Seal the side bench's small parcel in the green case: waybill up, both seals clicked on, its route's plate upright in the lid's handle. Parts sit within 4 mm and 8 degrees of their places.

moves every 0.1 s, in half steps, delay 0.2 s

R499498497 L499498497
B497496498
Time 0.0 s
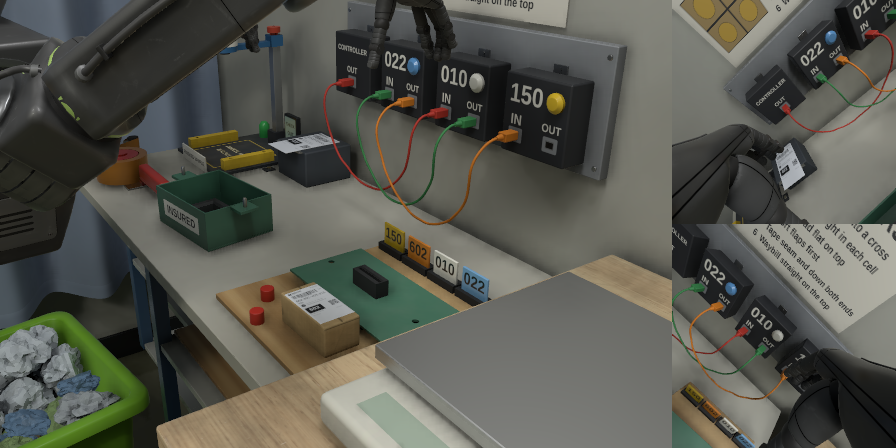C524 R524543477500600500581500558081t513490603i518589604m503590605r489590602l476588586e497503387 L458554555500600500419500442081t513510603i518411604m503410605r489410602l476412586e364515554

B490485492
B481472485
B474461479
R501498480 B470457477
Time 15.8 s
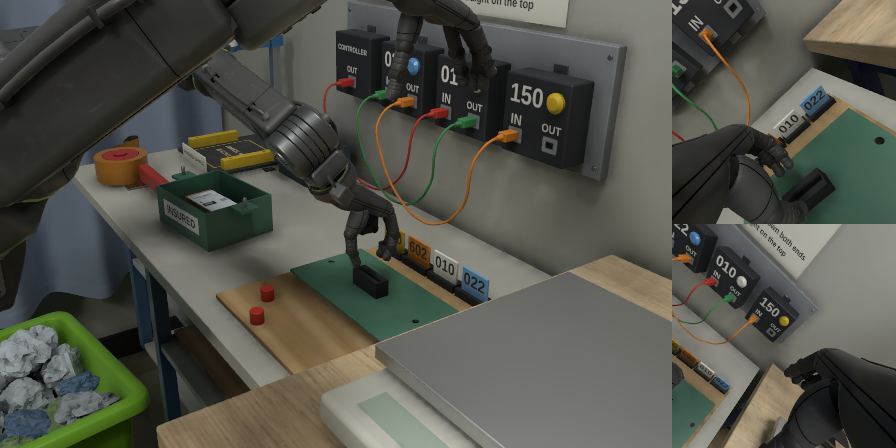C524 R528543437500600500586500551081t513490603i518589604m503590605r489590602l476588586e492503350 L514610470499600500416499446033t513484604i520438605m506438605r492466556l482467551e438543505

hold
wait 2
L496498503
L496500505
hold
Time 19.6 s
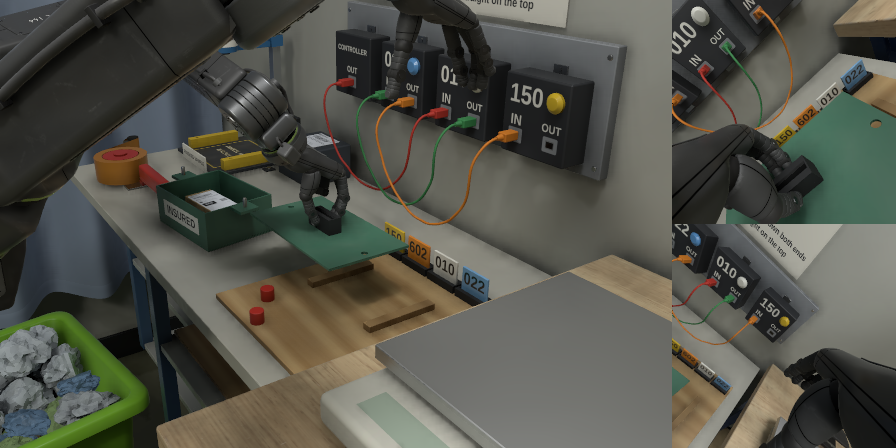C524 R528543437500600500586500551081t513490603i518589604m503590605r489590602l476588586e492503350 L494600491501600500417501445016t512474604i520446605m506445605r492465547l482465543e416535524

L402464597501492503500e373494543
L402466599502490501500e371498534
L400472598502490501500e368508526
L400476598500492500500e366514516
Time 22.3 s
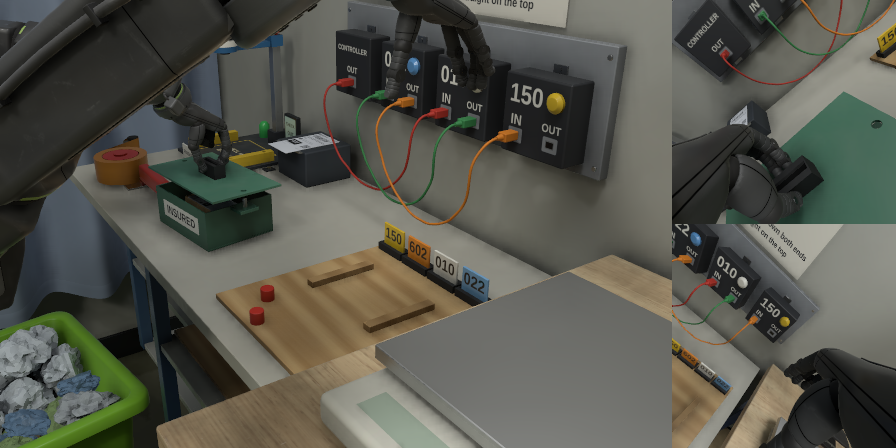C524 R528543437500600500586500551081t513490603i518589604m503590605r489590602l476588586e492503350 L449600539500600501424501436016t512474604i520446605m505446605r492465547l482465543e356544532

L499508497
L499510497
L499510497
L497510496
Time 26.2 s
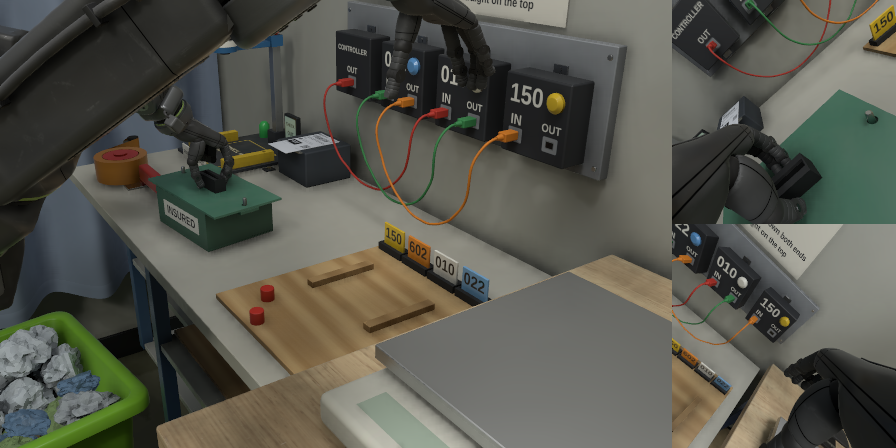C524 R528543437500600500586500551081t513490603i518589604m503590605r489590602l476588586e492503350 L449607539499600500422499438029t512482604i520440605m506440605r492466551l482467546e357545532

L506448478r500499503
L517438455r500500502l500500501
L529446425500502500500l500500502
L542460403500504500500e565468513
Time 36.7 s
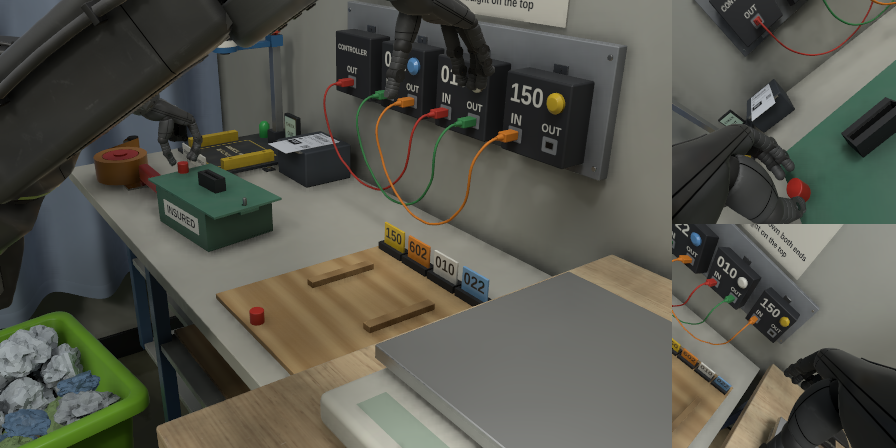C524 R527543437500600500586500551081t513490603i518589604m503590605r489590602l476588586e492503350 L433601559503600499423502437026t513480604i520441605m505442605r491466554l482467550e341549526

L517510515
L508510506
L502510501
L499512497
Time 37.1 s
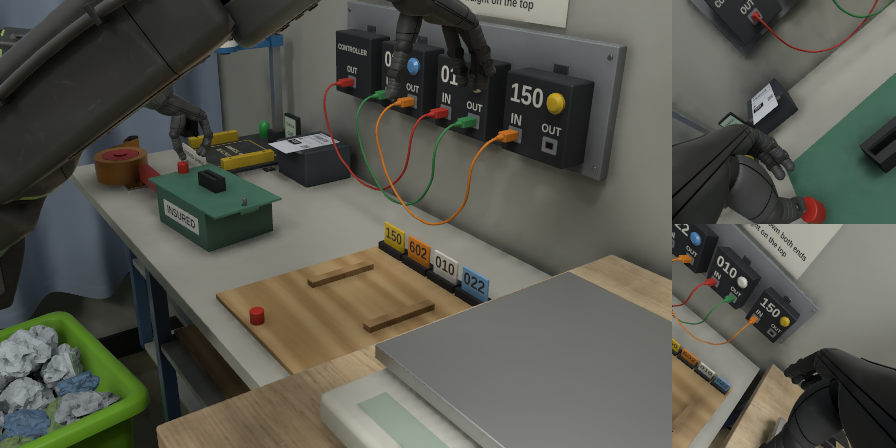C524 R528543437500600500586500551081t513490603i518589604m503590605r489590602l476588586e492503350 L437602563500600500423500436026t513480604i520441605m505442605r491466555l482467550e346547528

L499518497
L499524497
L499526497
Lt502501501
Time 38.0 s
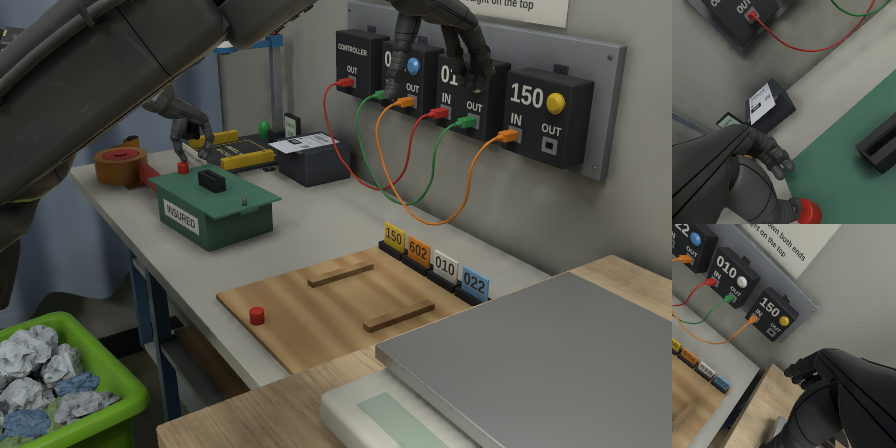C524 R527543436500600500586500551081t513490603i518589604m503590605r489590602l476588586e493503351 L437603562499600500423499437024t509479603i520441605m505442605r491466555l482467550e348547529

L497510501
L497496496t508508502
L486490487t508509502
L474490476t508508502
L468494474t504505501
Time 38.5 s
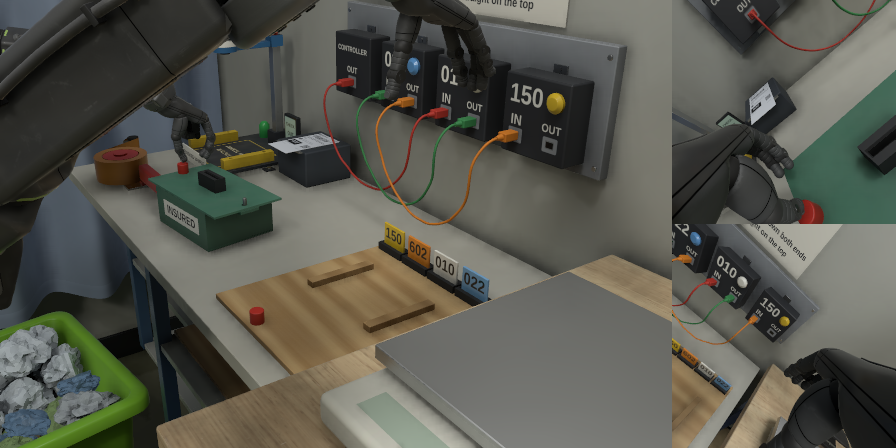C524 R528543437500600500586501551081t513490603i518589604m503590605r489590602l476588586e492503350 L437603562499600499423499437032t515483605i520438605m505439605r491466555l482467550e347547529

L473502478t497498499
L484514488t495496499
L495524496t495492499i500503500m500502500
L501520498t498488499i500508500m500508500
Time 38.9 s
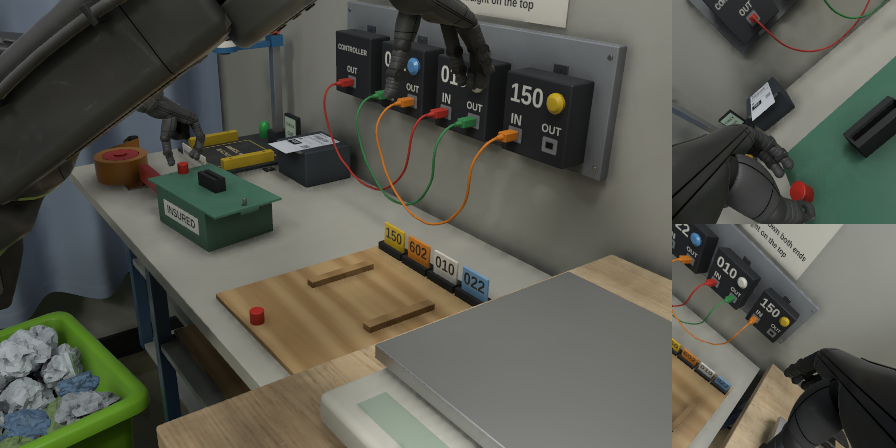C524 R527543437500600500586500551081t513490603i518589604m503590605r489590602l476588586e492503350 L432603558500600500423500437034t515485605i520438605m505439605r491466555l482467550e342549526

Lt499487499i500512500m500511500
L499500497t500497499i500501500m500501500
L497494496t500494498i499500499m500500499r500500499l500500499
Lt501489496i499502498m500501498r500500498l501500498
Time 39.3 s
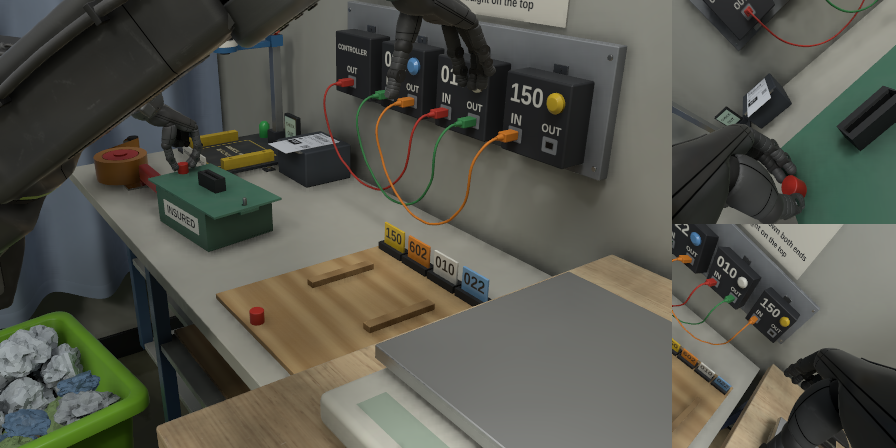C524 R527543437500600500586500551081t513490603i518589604m503590605r489590602l476588586e492503350 L433605558500600500423500437016t513476605i520447606m505447605r491466555l482467550e342549526

Lt501487496i499505498m500504498r500500498
Lr500500498l501499498
Lt501488496i500505499m500504499r500500498l501500498
Lr500500498l500500498
Lr500500498l500500498
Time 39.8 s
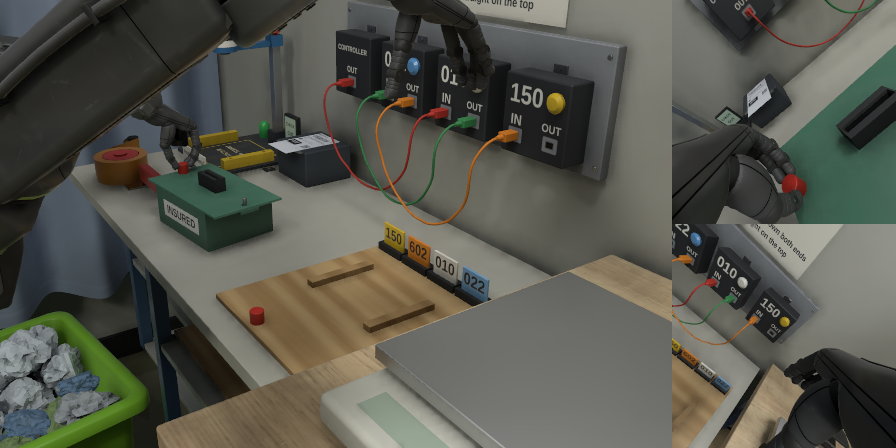C524 R527543437500600500586500551081t513490603i518589604m503590605r489590602l476588586e492503350 L432605558500600500423500436014t513474603i520447604m505447604r492466552l483467546e342549526

Lt501487496r500500498l500500498
Lr500500498
L501494498r500499498l500499498
Lr500499498
L500492500
hold
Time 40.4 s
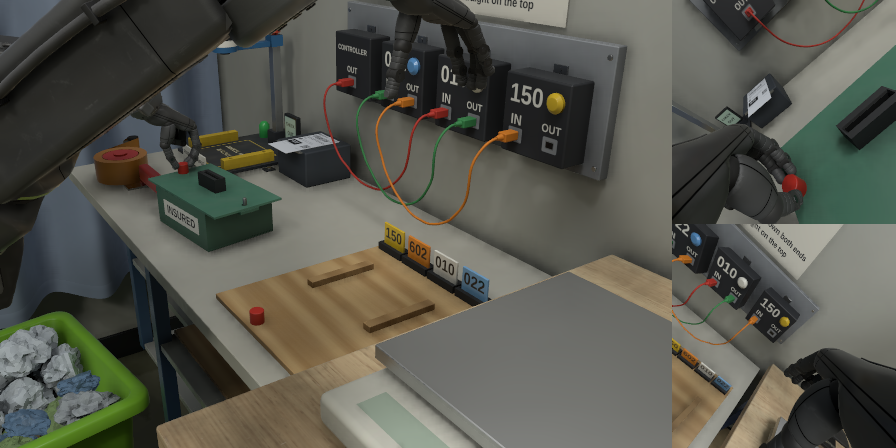C524 R527543437500600500586500551081t513490603i518589604m503590605r489590602l476588586e492503350 L432605558500600500423500436014t513473604i520447605m505447604r492465548l482466543e342549526

Lr500499499l500499499
hold
L503494499
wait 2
L501498498t500490497i499503499m500502499
L501500498t500497499i500501500m500501500
L501500498t500501500i500499500m500499500
Lt500501500i500498500m500498500
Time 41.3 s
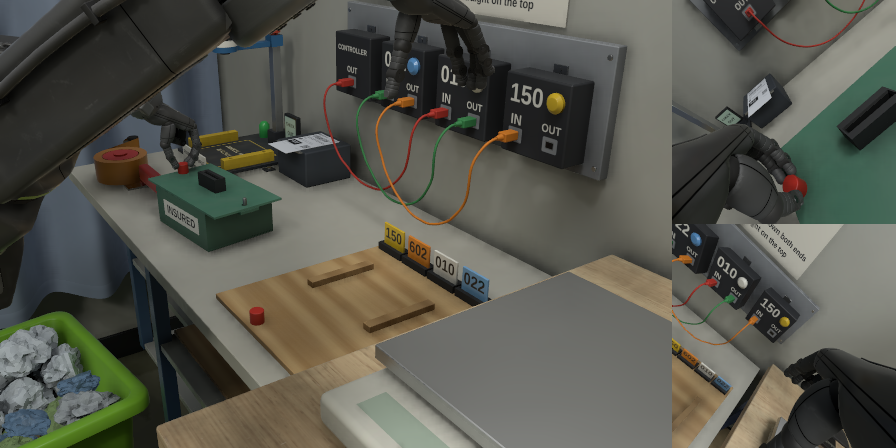C524 R527543437500600500586500551081t513490603i518589604m503590605r489590602l476588586e492503350 L432605558500600500423500436014t513474604i520447605m505447604r492464547l482465542e342549526

Lt500501500i500498500m500498500
Lt500502500i500497500m500497500
Lt500504500i500496500m500496500r500501501l500500501
Lt500505500i500496500m500496500r500501504
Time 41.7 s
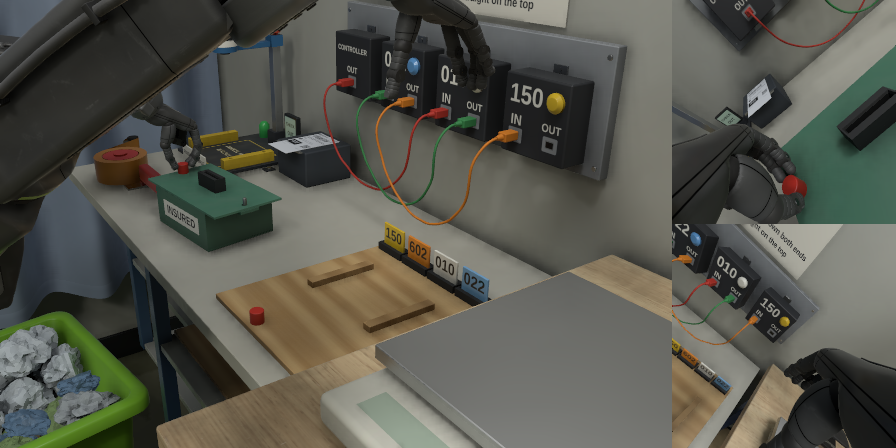C524 R528543437500600500586500551081t513490603i518589604m503590605r489590602l476588586e492503350 L433605558500600500423500437019t513477604i520445605m505445604r492464547l482465542e342549526

Li500496501m500496501r500501503l500501503
L500490496r500501506l501502505
L503472490r500501504
L513458468r500501504l500500501
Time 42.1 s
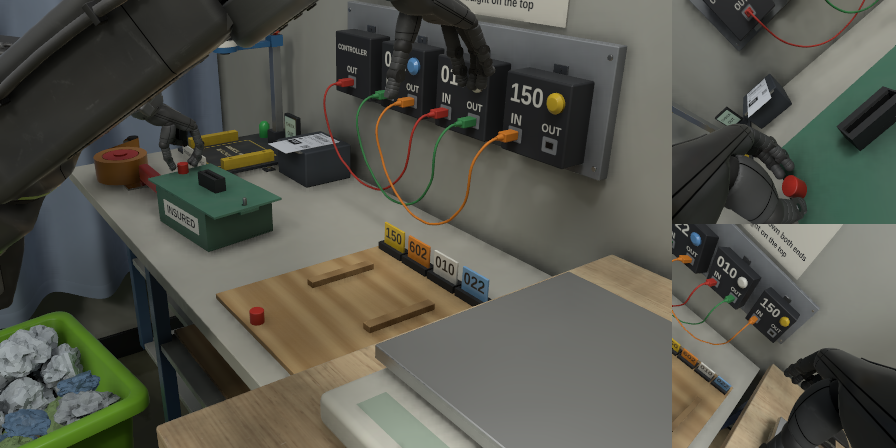C524 R528543437500600500586500551081t513490603i518589604m503590605r489590602l476588586e492503350 L433605558500600500423500437029t513481604i520440605m505440605r492466551l482466546e342549526

L527454435r500500502l500500501
L540462402l500500501
L548472381
L553484370l500500501
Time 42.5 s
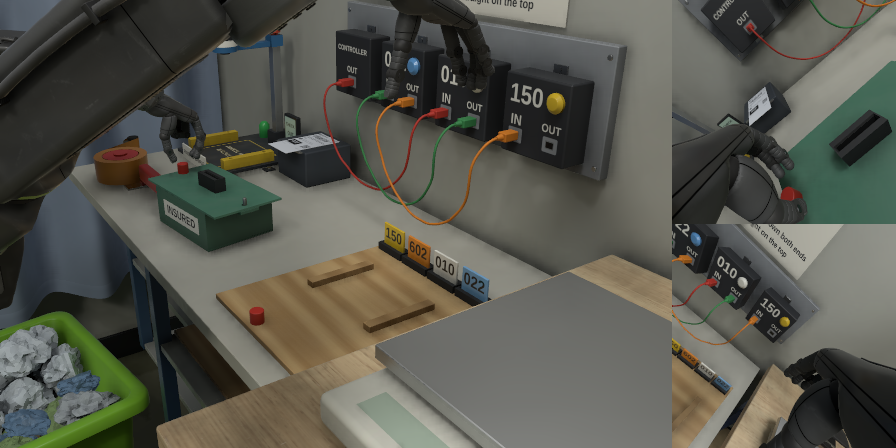C524 R527543437500600500586500551081t513490603i518589604m503590605r489590602l476588586e492503350 L436598550500600500423500436030t513482604i520440606m505440605r492466555l482467548e343548527

Re500500504 L555494367l500500501e572470530
L556500365
L555502367
L553506366l501500501
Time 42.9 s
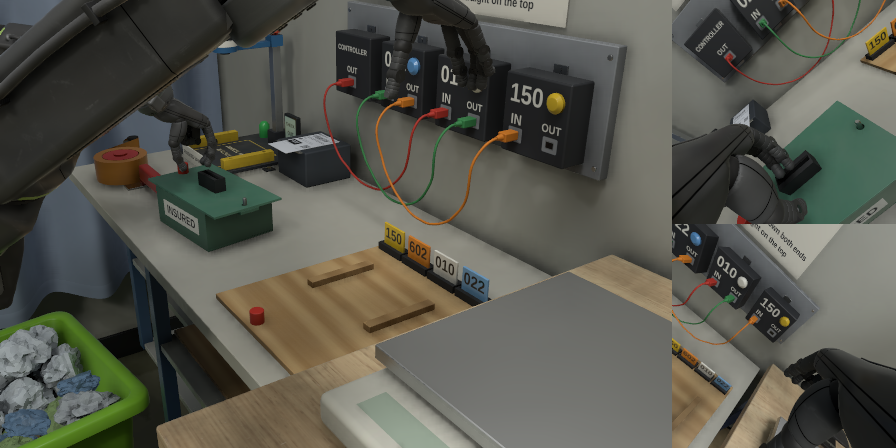C524 R528543437500600500586500551081t513490603i518589604m503590605r489590602l476588586e492503350 L445597528500600500423500436030t513482604i520440606m505440605r492466555l482467549e354544531

L555510367
L555514367e659458505
L555516367e675442486
L553520366e687428461
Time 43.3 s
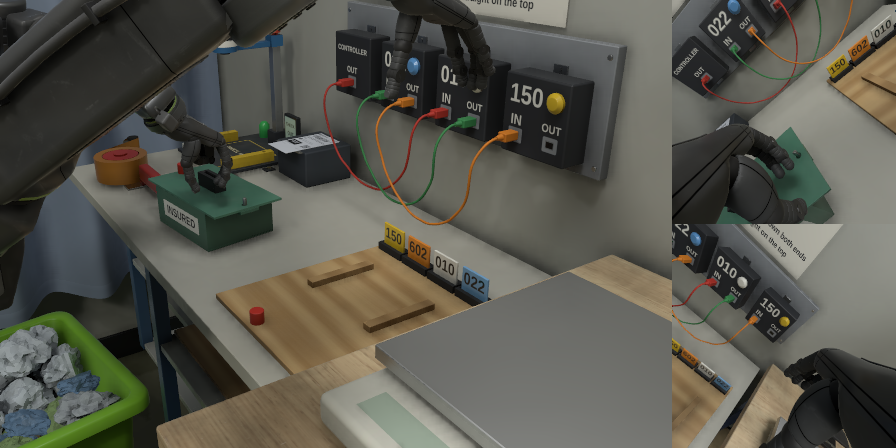C524 R528543437500600500586500551081t513490603i518589604m503590605r489590602l476588586e492503350 L455598505500600501423500436030t513482604i520440606m505440605r492466555l483467550e377538534

L552522368e688424437
L554526368e687428410
L553528370e675434389
L552536372e662448369
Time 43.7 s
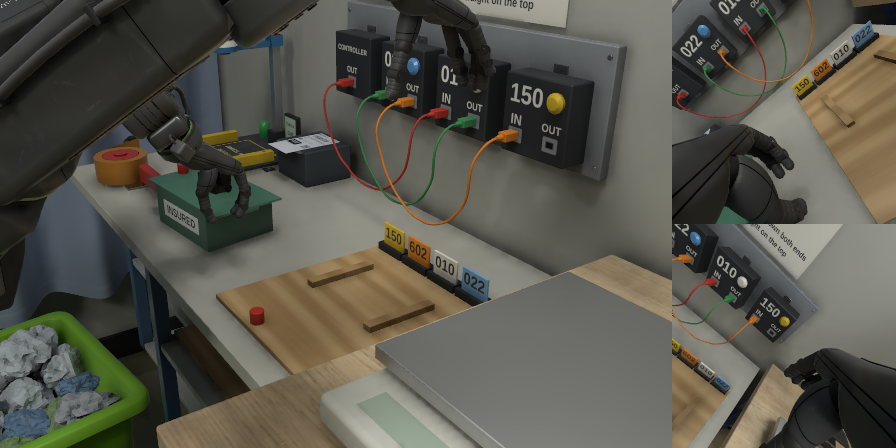C524 R528543437500600500586500551081t513490603i518589604m503590605r489590602l476588586e492503350 L464602483500600501423500436030t513482604i520440606m505440605r492466555l483467550e408525525

L550544373e643472362
L542550389e615508384
L532554415e583536420
L519546447e551540453
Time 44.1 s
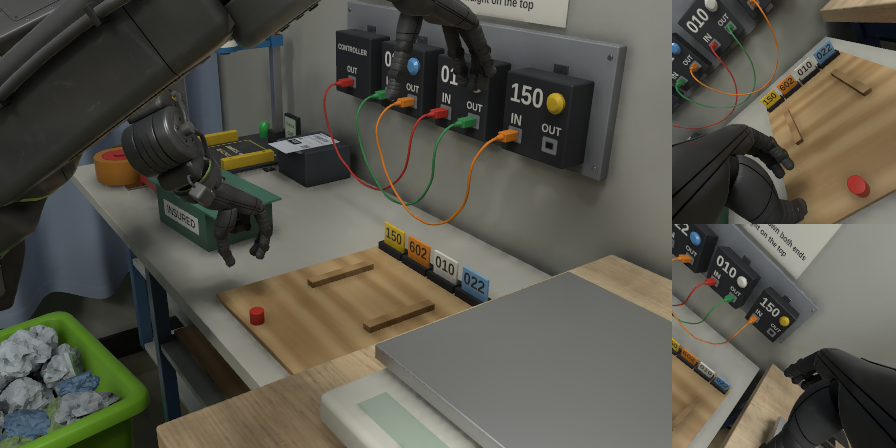C524 R528543437500600500586500551081t513490603i518589604m503590605r489590602l476588586e492503350 L473609462499600501423500436030t513482604i520440606m505440605r492466555l483467550e434520503

L508528475
hold
L499502497
hold
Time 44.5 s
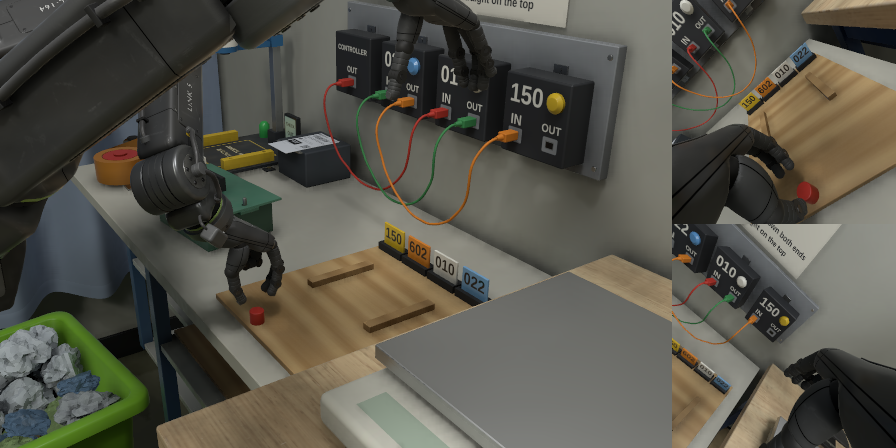C524 R528543437500600500586500551081t513490603i518589604m503590605r489590602l476588586e492503350 L475615455500600500423500436030t513482604i520440606m505440605r492466555l483467550e440525496

hold
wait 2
L496500503
L496500505
hold
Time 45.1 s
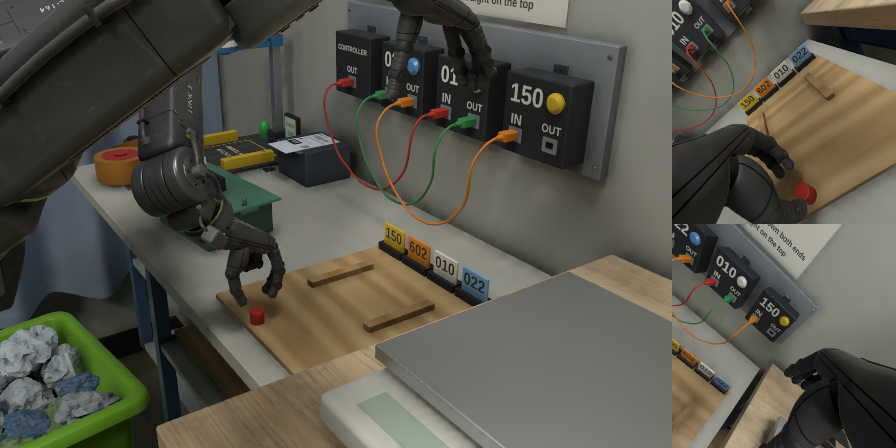C524 R528543437500600500586500551081t513490603i518589604m503590605r489590602l476588586e492503350 L475616455500600500423500436030t513482604i520440606m505440605r492466555l483467550e441525496

hold
hold
hold
L496512500
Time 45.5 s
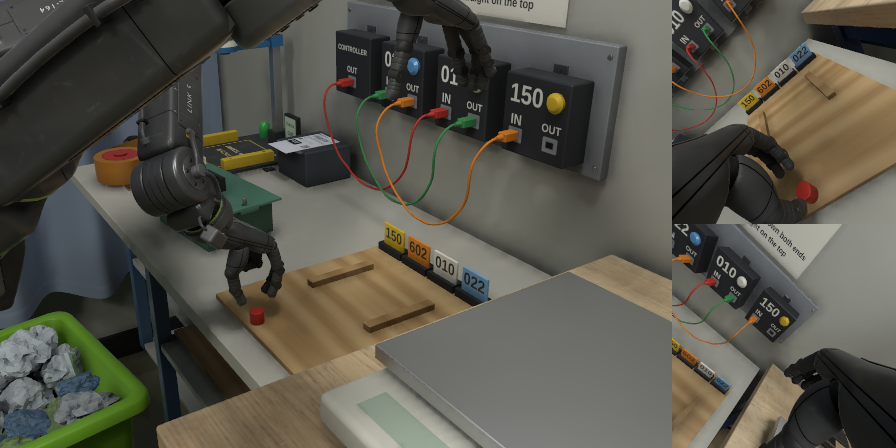C524 R528543437500600500586500551081t513490603i518589604m503590605r489590602l476588586e492503350 L475616455500600500423500436030t513482604i520440606m505440605r492466555l483467550e440525497

L496524498
L496534498498502499500
L498534499t500498500i500504499m500502500
L497524501t500493500i500510499m500508500
L497514501500500500500t500489500i500511500m500511500
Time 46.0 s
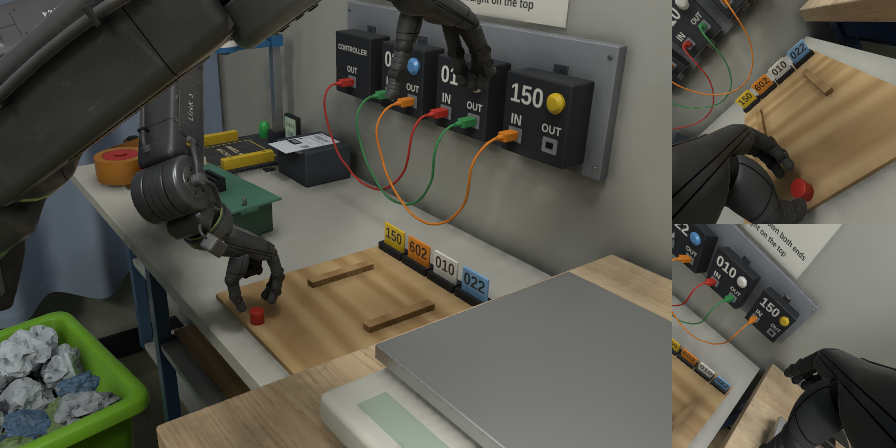C524 R528543437500600500586500551081t513490603i518589604m503590605r489590602l476588586e492503350 L475620455500600500422500437029t513482604i520440606m505440605r492466555l483467550e442529497

Lt500498500i500499500m500501500
Lt500495499i499501499m500501499r500500499l500500499
Lt501490497i499504498m500504498r500500497l500500498
Lt501487496i499507498m500506497
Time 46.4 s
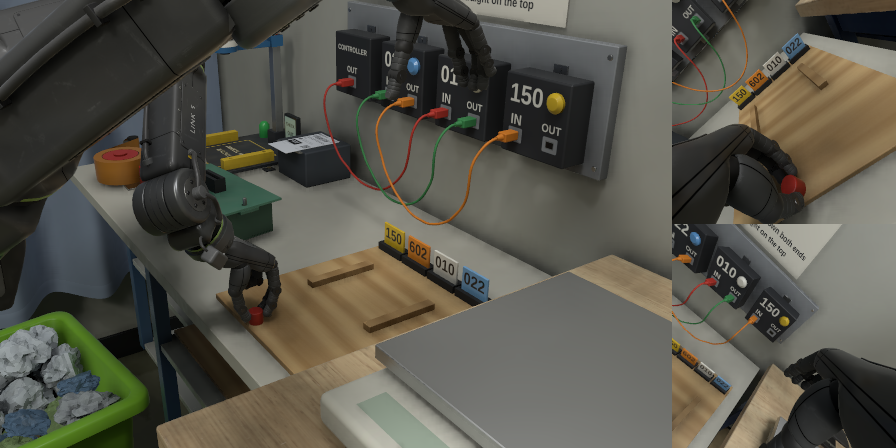C524 R528543437500600500586500551081t513490603i518589604m503590605r489590602l476588586e492503350 L475622455500600500422500437017t513476604i520447605m505446605r492466555l483467550e442530497

Ll500500498
Li499506499m499506498r500500498l500500498
L496488505r500500498
L496470513r500500498l500500498e486472511
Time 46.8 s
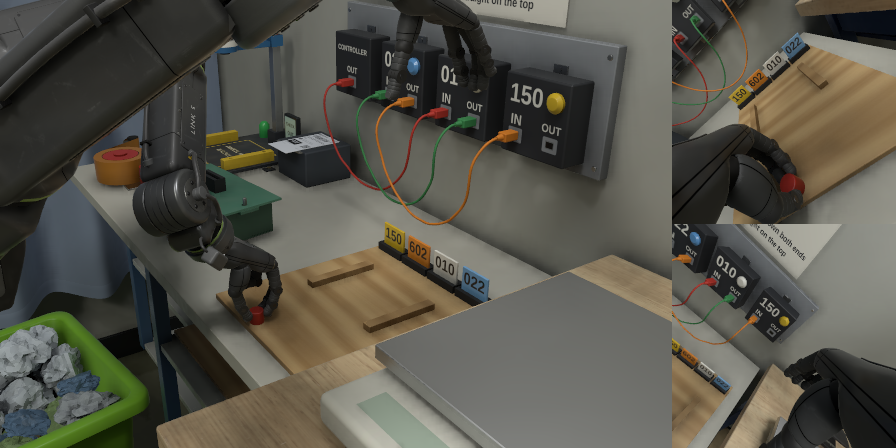C524 R528543437500600500586500551081t513490603i518589604m503590605r489590602l476588586e492503350 L475622455500600500422500437013t513473604i520448605m505447604r492466553l482467548e442530497

L493450534t500488497i499507498m500506498r500500498e467452527
L488436563e444442548
L482432589r500500498l500499498e419438568
L479434605e402442575
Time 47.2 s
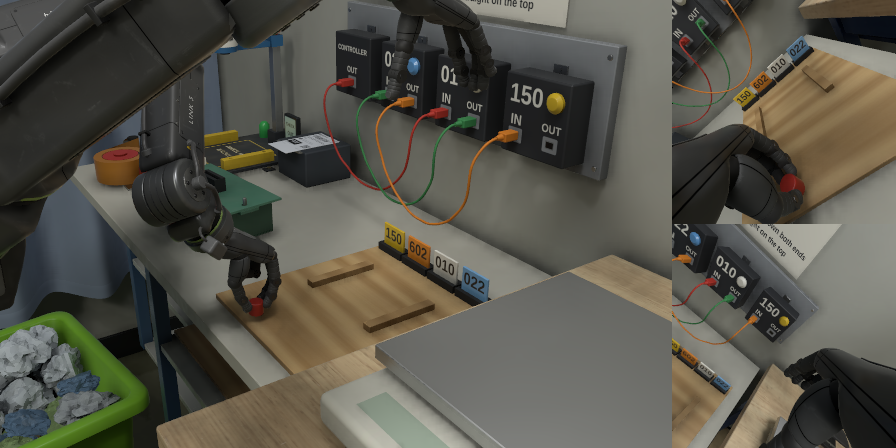C524 R528543437500600500586500551081t513490603i518589604m503590605r489590602l476588586e492503350 L475617458500600500422500437013t513473604i520448605m505447605r492466550l482467545e438524501

L478440611e392448573
L479444614t501487496m500507498r499499499l500499499e382472579
L478450616e374496582
L476454619e366526585
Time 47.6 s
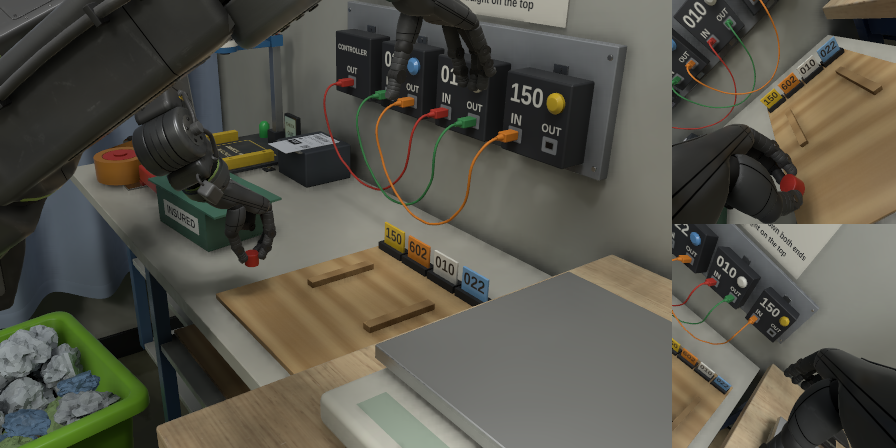C524 R528543437500600500586500551081t513490603i518589604m503590605r489590602l476588586e492503350 L472606476500600499422500437013t513473604i520448605m505447605r492466548l482466544e420515514

L477460622e362550580
L476466624r500499499e365566569
L477478622e377570552
L476490619e394568536
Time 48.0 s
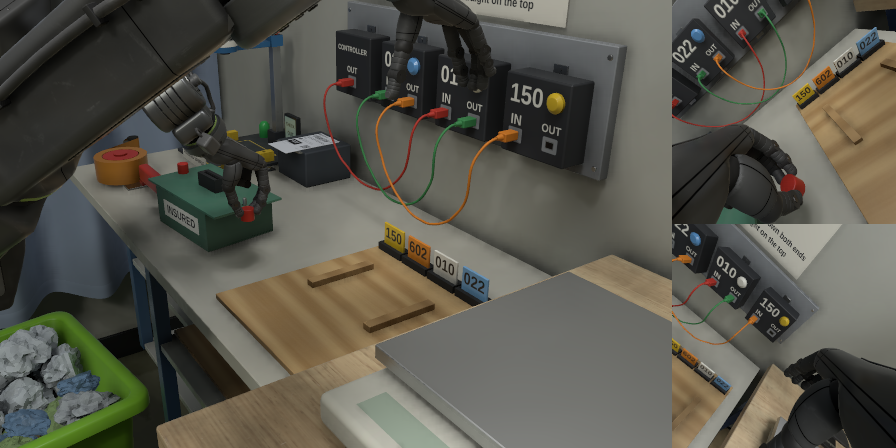C524 R528543437500600500586500551081t513490603i518589604m503590605r489590602l476588586e492503350 L469599496500600499422499437013t513473604i520448605m505447605r491465548l482465543e397521528

L479506599e420564524
L484522570e451552514
L490526540e479538508
L497520516e496518503
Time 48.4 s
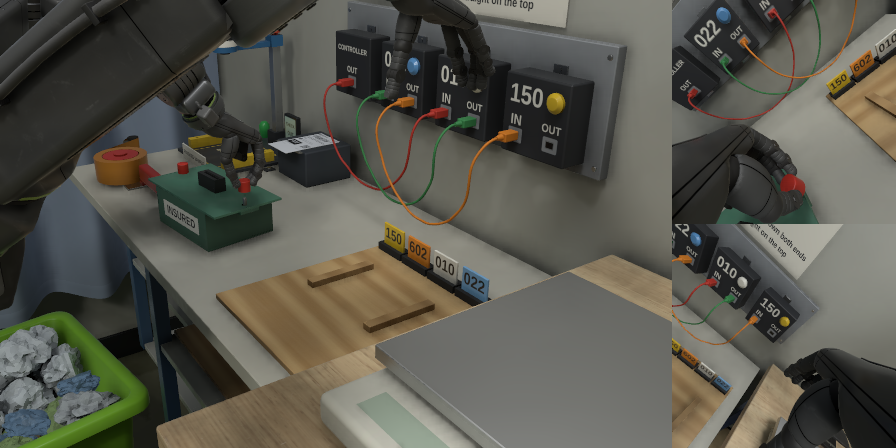C524 R527543437500600500586500551081t513490603i518589604m503590605r489590602l476588586e492503350 L466597515500600499422499437013t513473604i520448605m505447605r491465547l482465543e381532534

L498508504
hold
hold
hold
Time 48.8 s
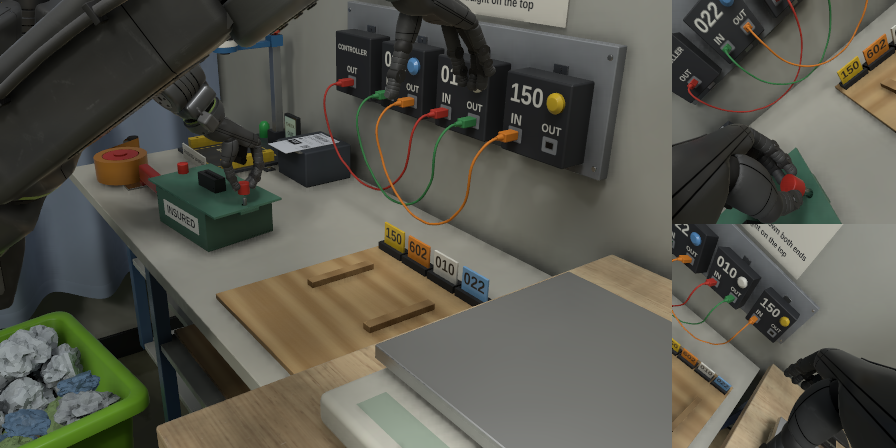C524 R528543437500600500586500551081t513490603i518589604m503590605r489590602l476588586e492503350 L465601519500600499422499437013t513473604i520448605m505447605r491465547l482465543e380534534

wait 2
L500498496
hold
L500498496
hold
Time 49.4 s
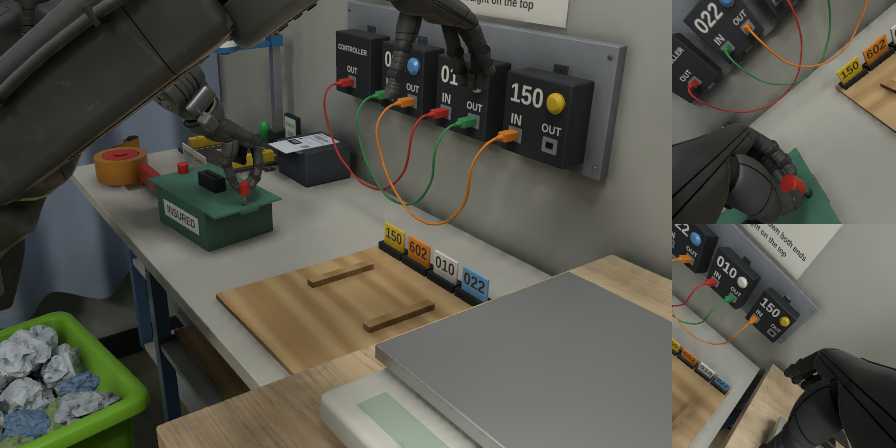C524 R528543437500600500586500551081t513490603i518589604m503590605r489590602l476588586e492503350 L465601519500600499422500437013t513473604i520448605m505447605r491465547l482465543e380534534

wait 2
L499500497503498499500
L500502496506498496500
L499504493509498495500
L498508495
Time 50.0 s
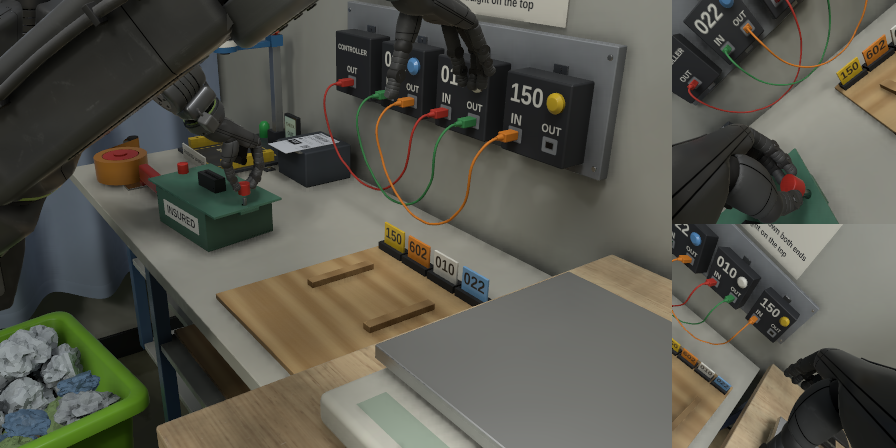C524 R528543437500600500586500551081t513490603i518589604m503590605r489590602l476588586e492503350 L465601518500600501423501437013t513473604i520448605m505447605r491465547l482465543e381534534

L497510496504500497500
L499512497
L499512497
L498512499
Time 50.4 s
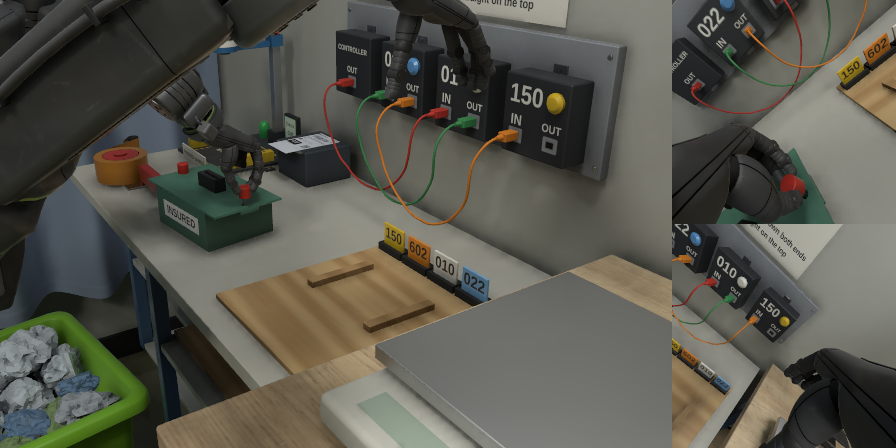C524 R528543437500600500586500551081t513490603i518589604m503590605r489590602l476588586e492503350 L465603518502600504423504436013t513473604i520448605m505447605r491465547l482465543e381535534

L498512499
L498512499
L499510497
hold
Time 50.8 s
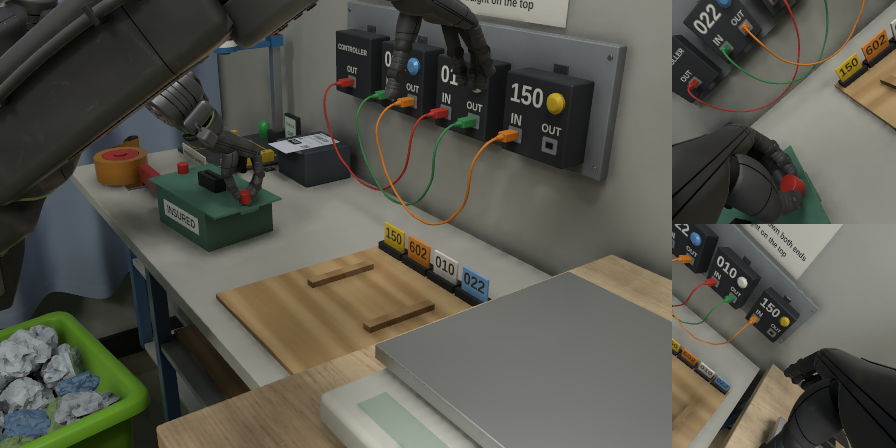C524 R528543437500600500586500551081t513490603i518589604m503590605r489590602l476588586e492503350 L465605518502600503423504436013t513473604i520448605m505447605r491465547l482465543e382536534

hold
hold
Lt501494499i499504499m500504499
Lt501500500i500499500m500501500
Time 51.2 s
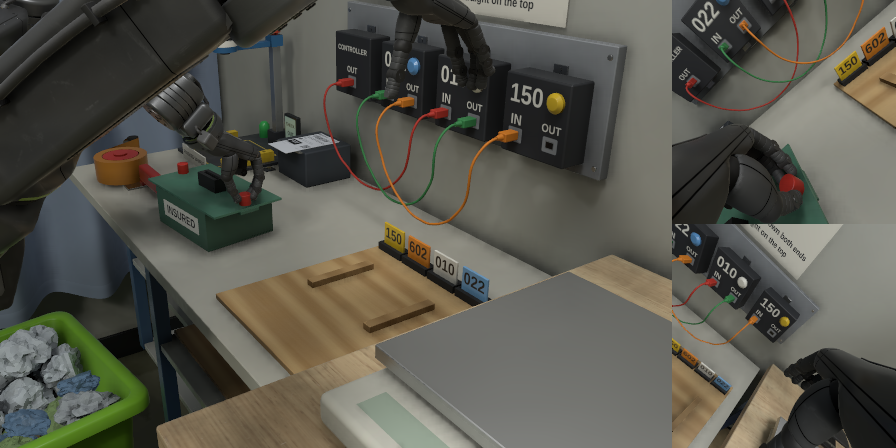C524 R528543437500600500586500551081t513490603i518589604m503590605r489590602l476588586e492503350 L465605518503600504423504436013t512473604i520449605m505447605r491465547l482465543e382537534

Lt500501500m500499500
Lt500501500i500498500m500498500
Lt500502500i500498500m500498500
Lt500503500i500497500m500497500
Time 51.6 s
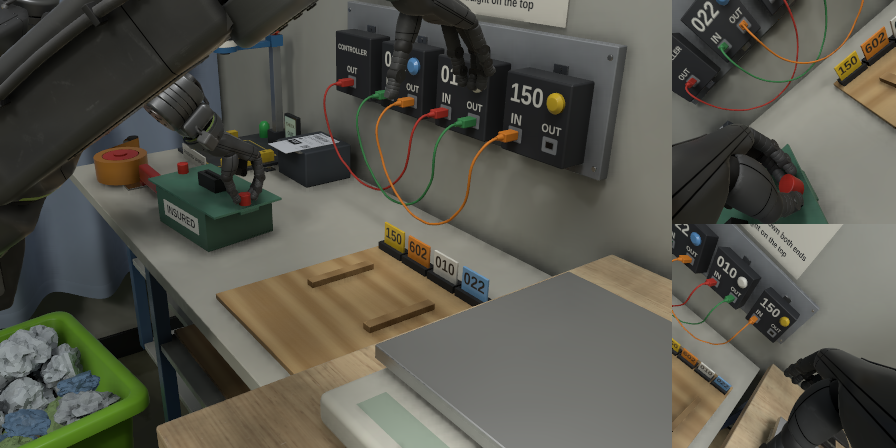C524 R528543437500600500586500551081t513490603i518589604m503590605r489590602l476588586e492503350 L465606518502600503423504436016t512475604i520447605m505446606r491465547l482465543e382537534

L498498499t500504500i500496500m500496500
Lr500502502l500500502
Li500497500r500501505l500502504
Lt500501500r500501504l501503504
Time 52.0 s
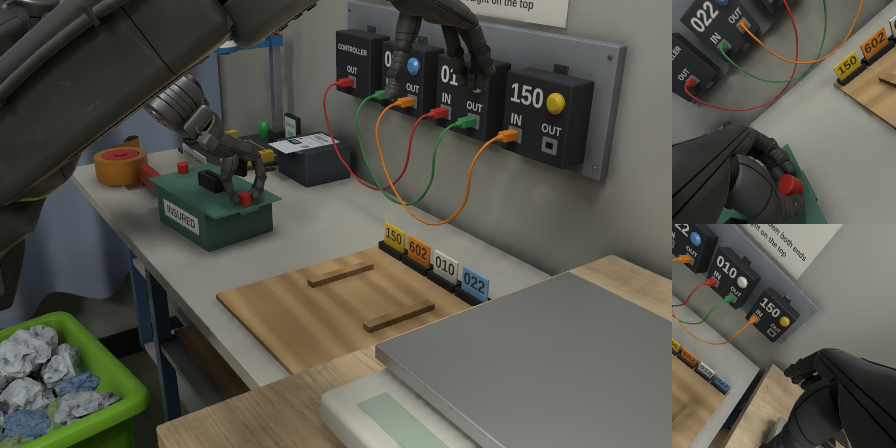C524 R528543437500600500586500551081t513490603i518589604m503590605r489590602l476588586e492503350 L465606518502600503423504436024t512479604i520443605m505442606r491465548l482465543e382537534

L500490500l501501504
L500474500499500502500r500500502l500500502
L506466505496500503500
L516470517494502504500r500500502l500500501
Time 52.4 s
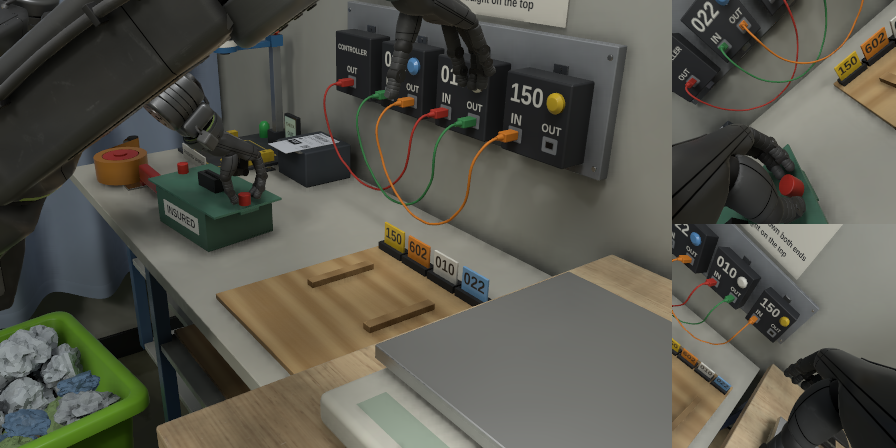C524 R528543437500600500586500551081t513490603i518589604m503590605r489590602l476588586e492503350 L465604518502600503423504436026t512479604i520441605m505441606r492466552l482467548e382536534

L522484524494502504500r500500502
L520500523l501500501
L515510516r500500502e516496499
L505512507r500500501
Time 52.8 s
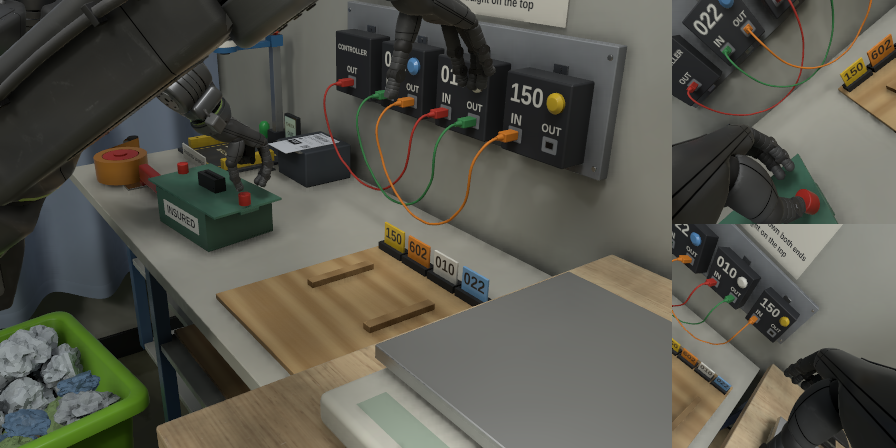C524 R528543437500600500586500551081t513490603i518589604m503590605r489590602l476588586e492503350 L469601521500600500422500437026t512480604i520441605m505441606r492466554l482467549e382535534

L501512503
L498514499
L498520499
L497526501
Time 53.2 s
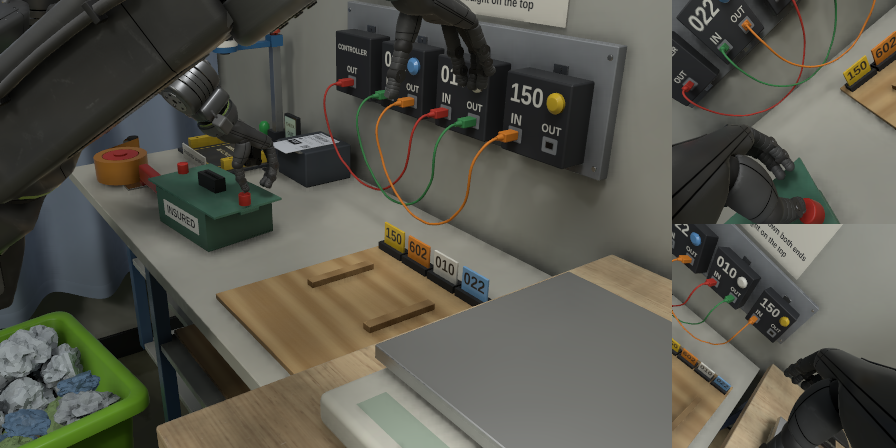C524 R527543437500600500586500551081t513490603i518589604m503590605r489590602l476588586e492503350 L470602522500600500422500437026t512479604i520441605m505441606r492466555l482467550e384534534

L496528503t501502501
hold
hold
hold
